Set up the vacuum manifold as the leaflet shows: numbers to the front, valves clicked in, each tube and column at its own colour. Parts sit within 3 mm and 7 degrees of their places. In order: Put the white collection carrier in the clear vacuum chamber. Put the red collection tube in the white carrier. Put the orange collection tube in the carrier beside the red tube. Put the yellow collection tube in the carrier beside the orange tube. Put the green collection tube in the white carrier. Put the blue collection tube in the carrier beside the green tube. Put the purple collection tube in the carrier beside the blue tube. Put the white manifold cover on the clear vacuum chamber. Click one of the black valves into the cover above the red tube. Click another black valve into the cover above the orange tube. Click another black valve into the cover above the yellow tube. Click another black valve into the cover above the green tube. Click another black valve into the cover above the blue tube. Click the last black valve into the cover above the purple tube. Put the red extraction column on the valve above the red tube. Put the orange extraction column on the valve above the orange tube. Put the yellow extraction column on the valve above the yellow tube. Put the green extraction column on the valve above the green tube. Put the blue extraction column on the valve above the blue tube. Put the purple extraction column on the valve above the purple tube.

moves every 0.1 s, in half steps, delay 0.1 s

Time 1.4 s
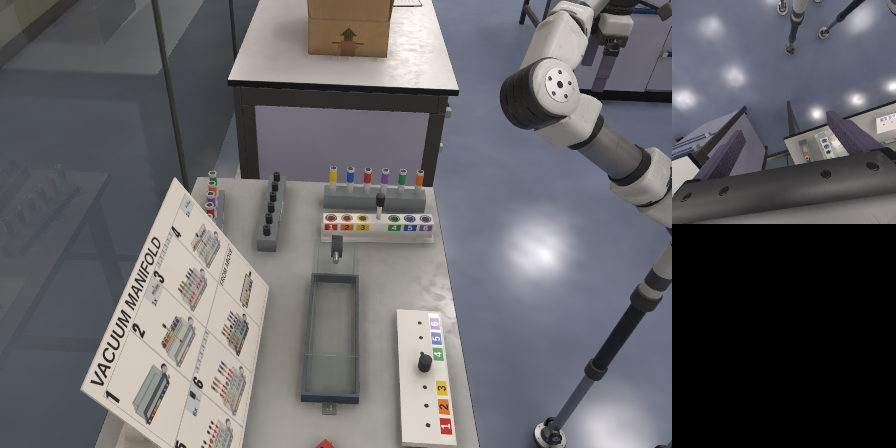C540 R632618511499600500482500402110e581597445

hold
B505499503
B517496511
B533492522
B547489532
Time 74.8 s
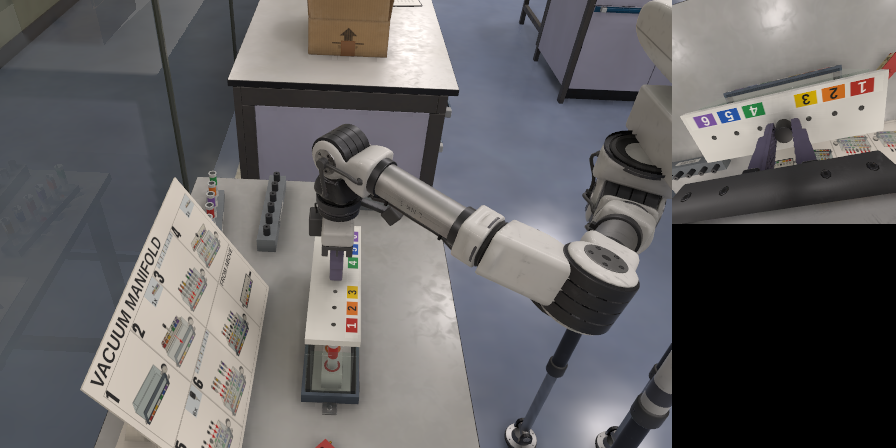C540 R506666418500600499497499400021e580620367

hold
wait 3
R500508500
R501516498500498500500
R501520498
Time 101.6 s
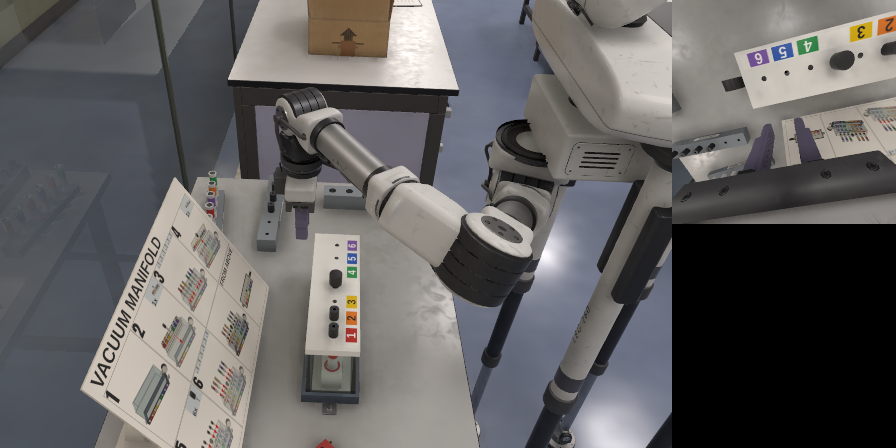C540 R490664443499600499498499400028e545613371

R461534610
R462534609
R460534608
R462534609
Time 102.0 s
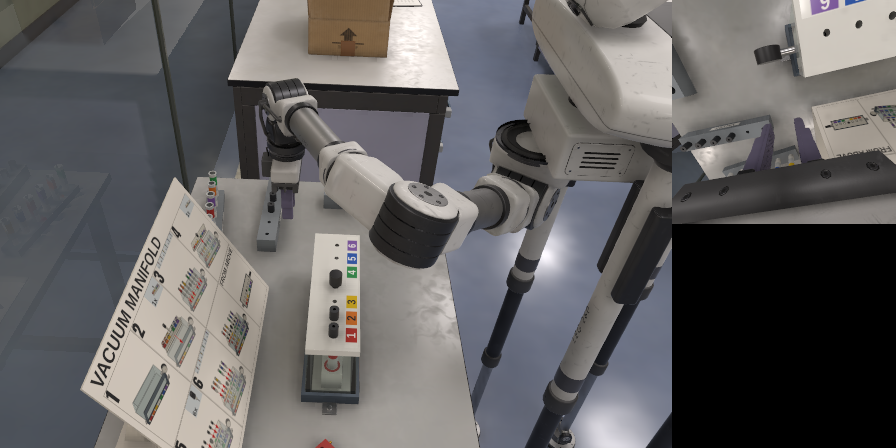C540 R483670462499600499498499400028e526612386

R462536609
R461542606
R462552600
R468560587
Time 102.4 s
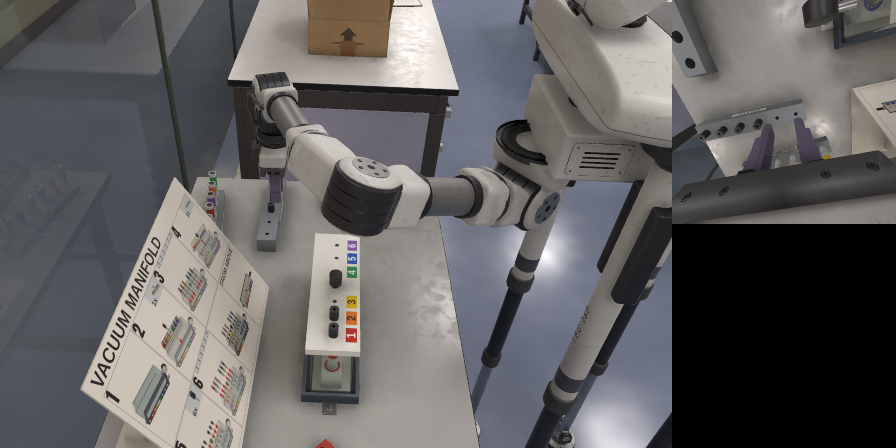C540 R474678487499600499498499400028e511615403

R479556557
R492546525
R496528503
hold
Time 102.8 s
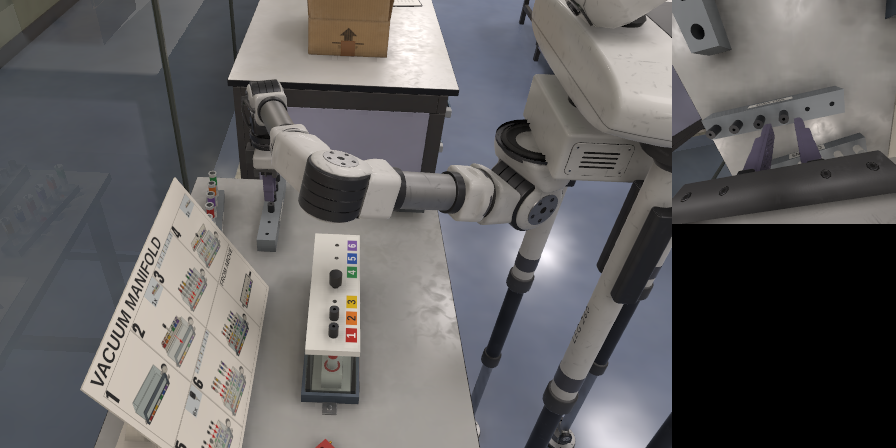C540 R470688499499600500498499400028e504621415

hold
hold
R500514500
R500528500
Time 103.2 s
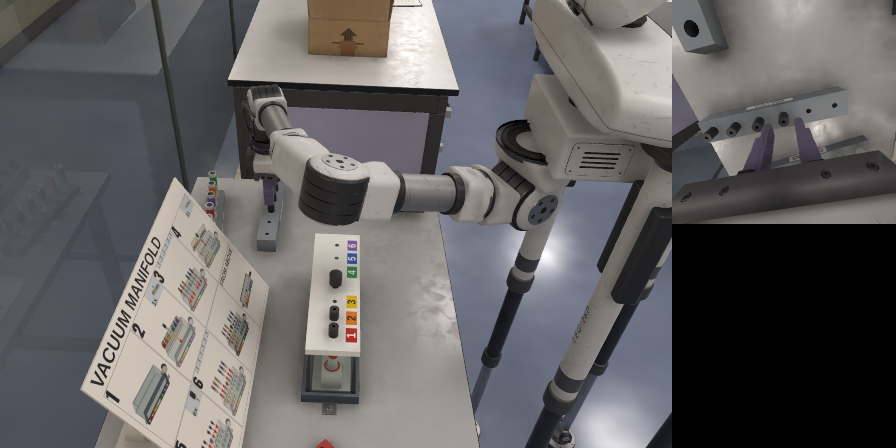C540 R470690499499600500498500400028e504622415

R502538501
R500536500
R500524500
hold
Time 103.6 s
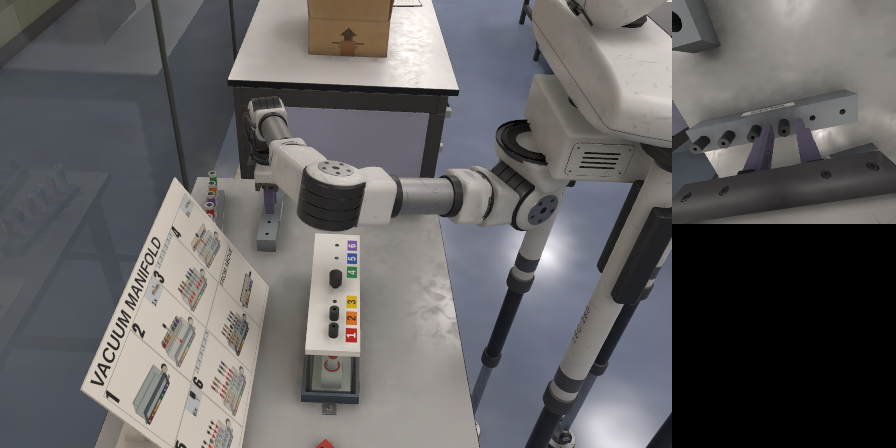C540 R470697499499600500498500400028e503625415

hold
R500498500500500500472
hold
R500500500
hold
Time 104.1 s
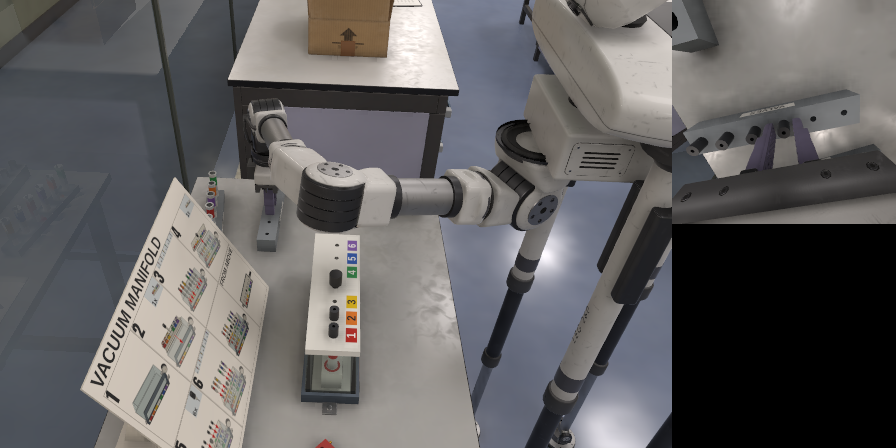C540 R470697499499600500498500400024e503626415

hold
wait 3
R500484500
R500464500
R500432500
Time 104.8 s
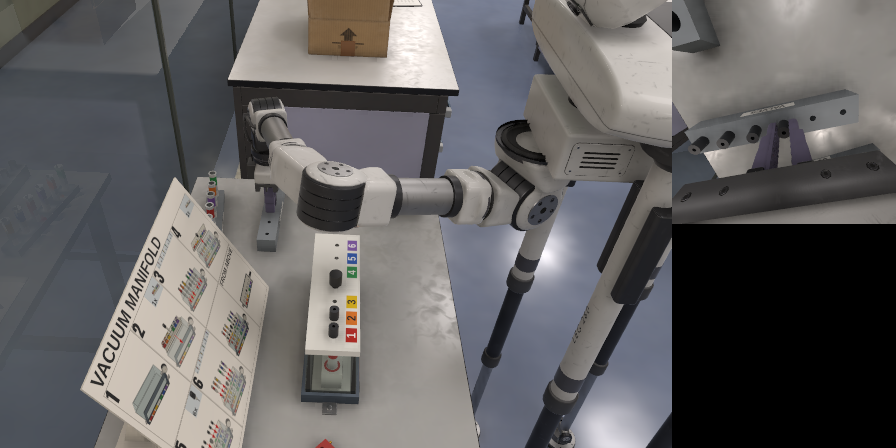C540 R470696499499600500498500400015e503625415

R499408497
R500394482
R504400462
R510420433
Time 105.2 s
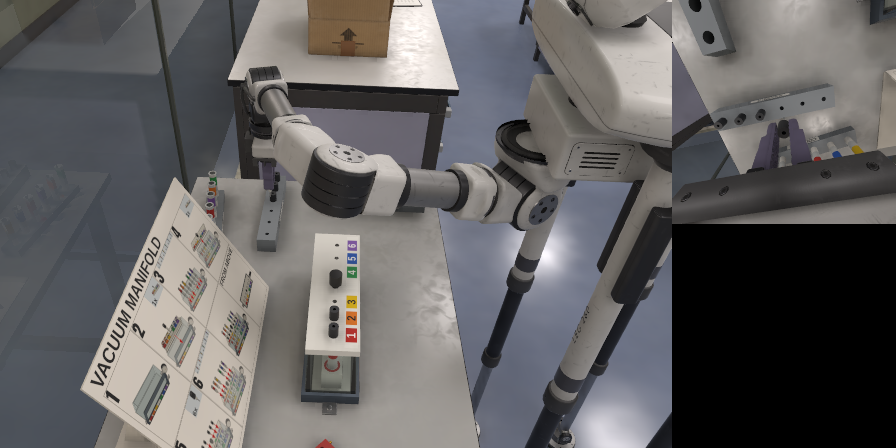C540 R470677497498600500498500400015e505618414

R517440412e543484426
R520462396e546510411
R523476390e552518410
R527486388e562512411
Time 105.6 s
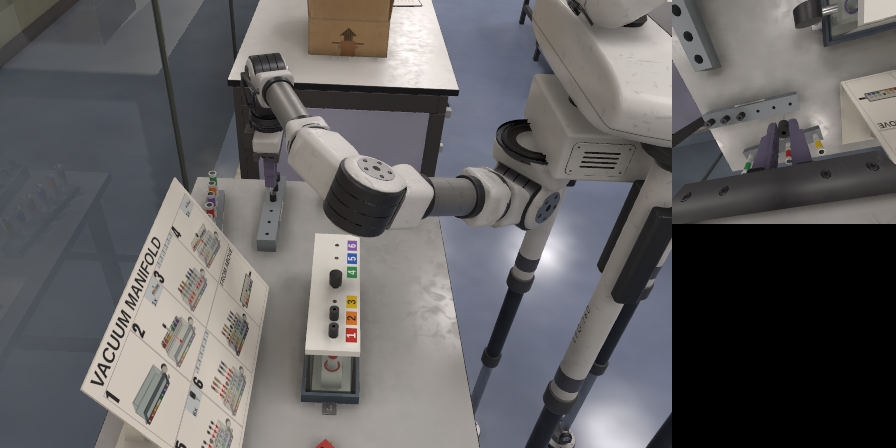C540 R473666479498600500498500400015e514614400

R533490389e571504415
R537492391
R538492391
R541492391e589504429
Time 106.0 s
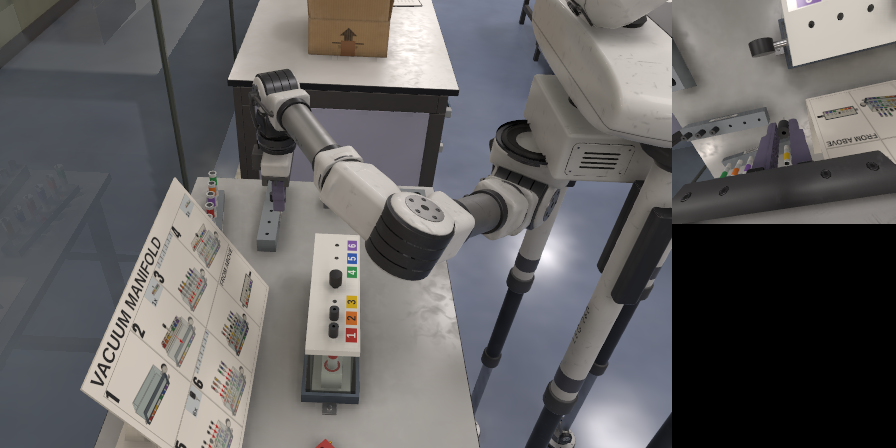C540 R480664457498600500498500400015e527616383

R545492392e599492436
R548492394
R551490398
R553492399
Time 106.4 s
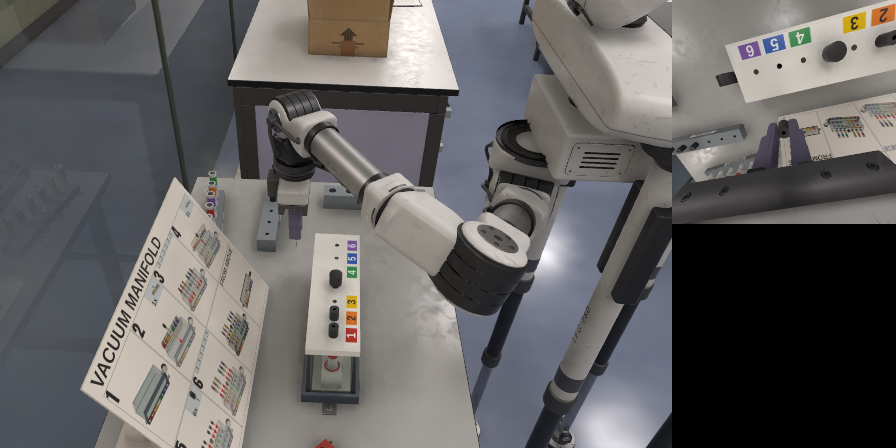C540 R489662436499600500498500400014e547616369

R556492401
R559496404
R557500412
R543506434
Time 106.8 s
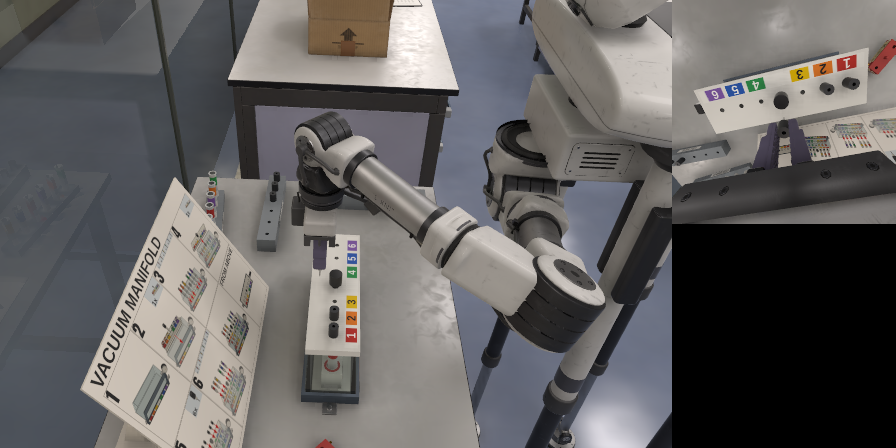C540 R500661416499600500498500400014e567621360

R526512459
R511512483
R503508495
hold
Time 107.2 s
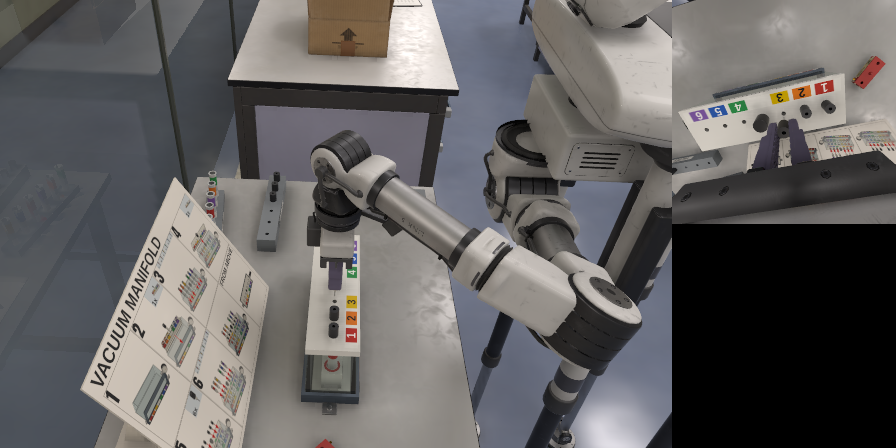C540 R505663408499600500498500400014e578625358

hold
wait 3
R500512500
R501524503
R501532503e504510497
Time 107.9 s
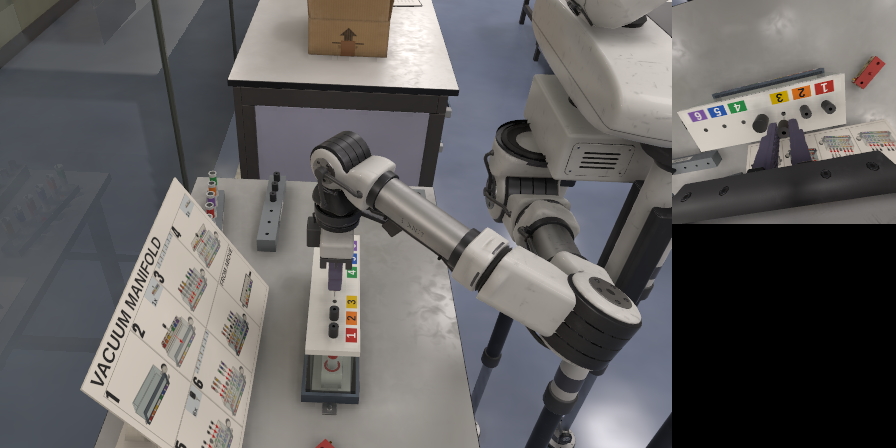C540 R505664408499600499498499400014e578625358

R500530500
R500528500
R500522500
R500512500
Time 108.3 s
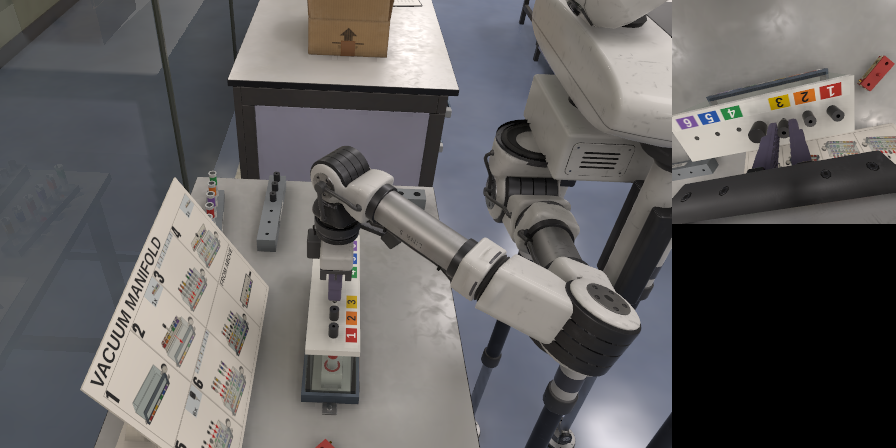C540 R505670409500600499498499400014e579627357

hold
hold
hold
R499514502
R499526502
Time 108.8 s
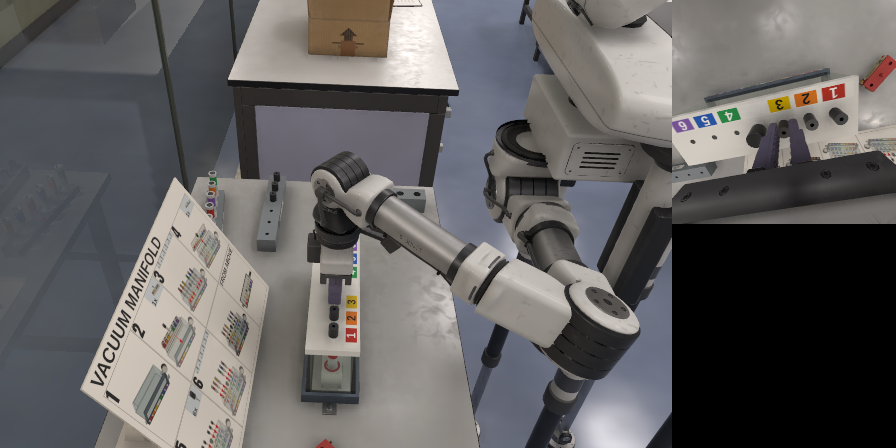C540 R505672408499600499498499400014e579628357

R500526500
R500524500
R500516500
R500504500
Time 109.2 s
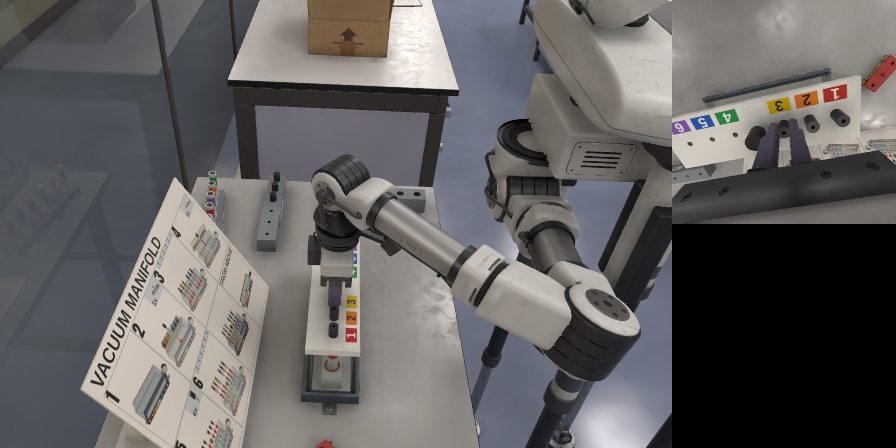C540 R505673408499600499498499400014e579629357

R500500500
R500496500
hold
hold
hold
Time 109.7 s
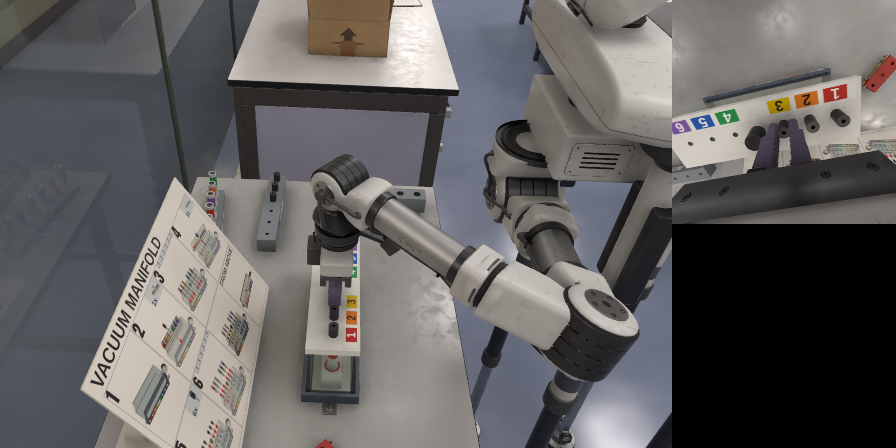C540 R505673408499600499498499400014e579629357

R500500500
R500502500500500500510
R500502500500500500507
hold
hold
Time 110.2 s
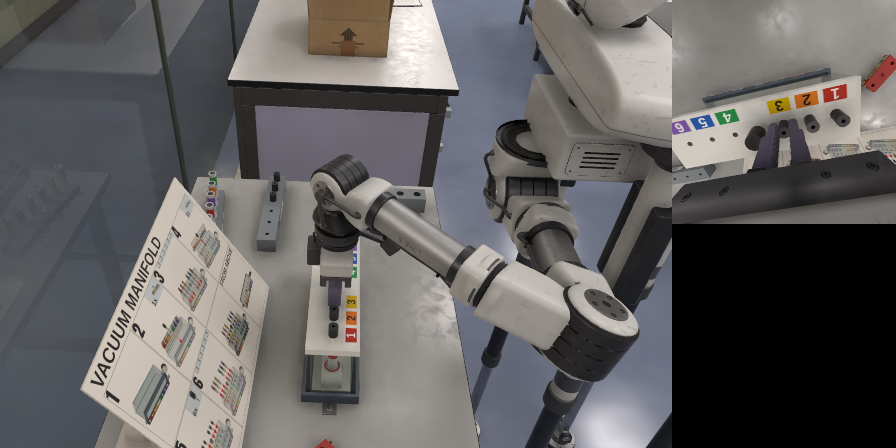C540 R505673408499600499498499400020e579629357

hold
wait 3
R500486500
R499466502500500500507
R497436505
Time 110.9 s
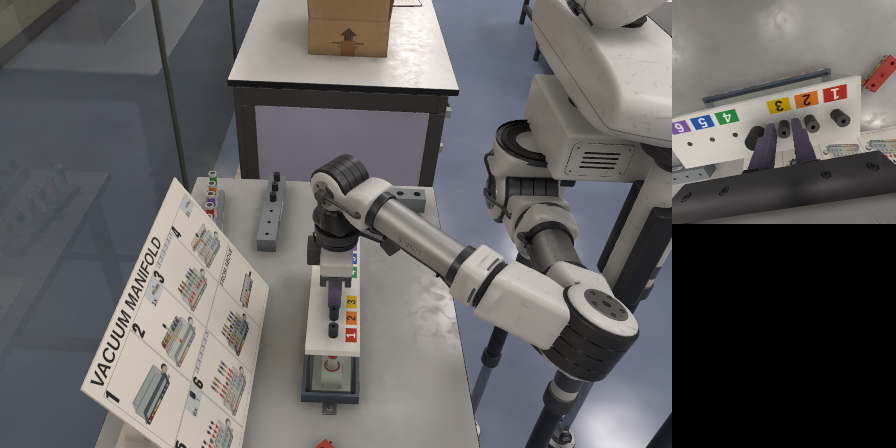C540 R505672408500600499498499400021e579629357

R495418513
R485426542
R473450574e433448524
R465484597e415458528
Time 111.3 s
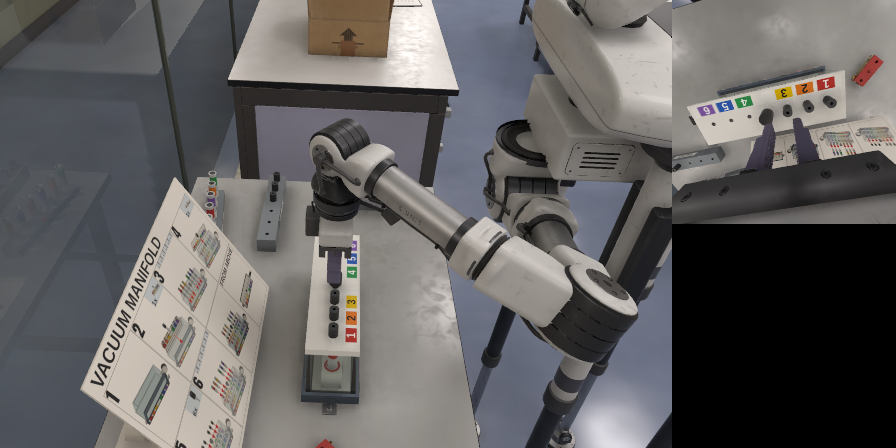C540 R504658412499600499498499400028e575621359

R464506603e411466533
R463522605e407478535
R464528603e406482541
R464532603e408486547
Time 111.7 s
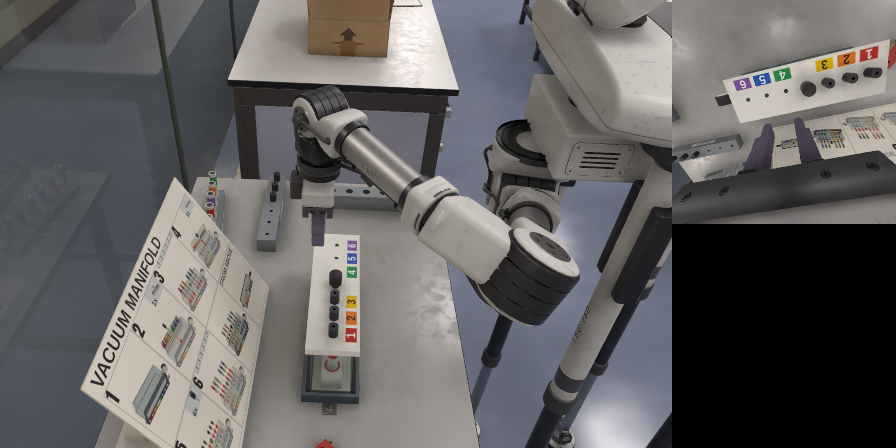C540 R497658432499600499498499400028e557614365

R464532603
R463530602
R463530600
R465532601
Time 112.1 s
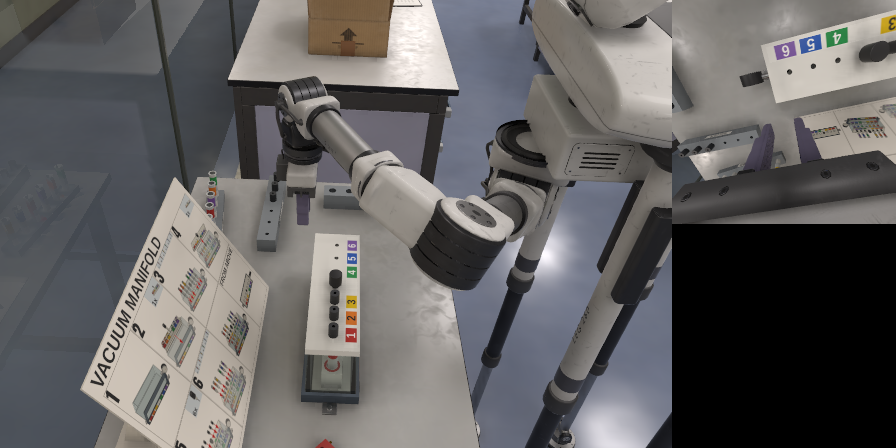C540 R490664453499600499498499400028e538611376

R464532603e412522569
R464530603e412538574
R463532602
R463532600
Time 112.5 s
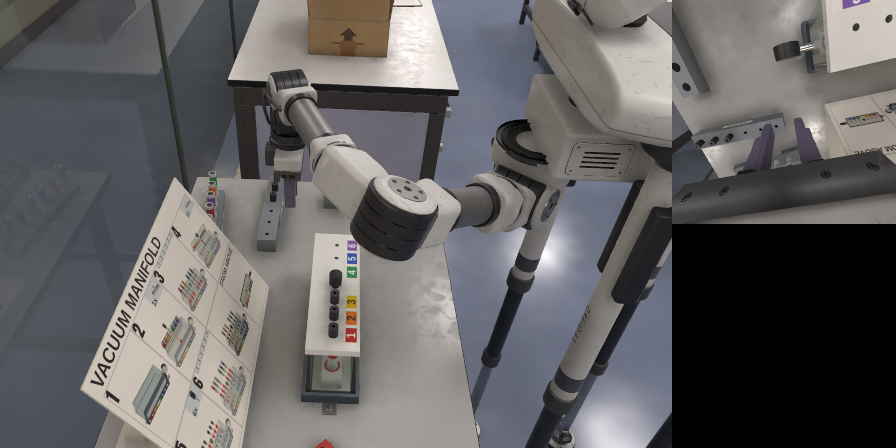C540 R484669471499600499498499400028e520615390

R463532600
R464534599
R464540599
R468550592
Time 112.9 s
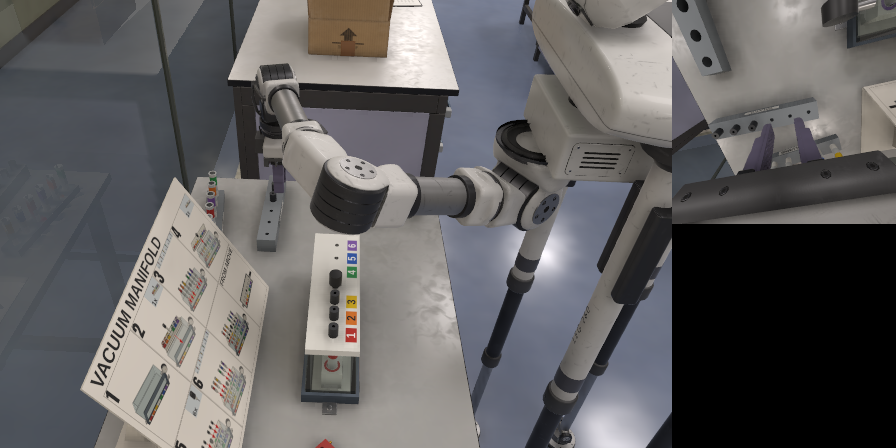C540 R476676493499600499498499400028e507618408

R473558578
R482554547
R493542519
R499524502
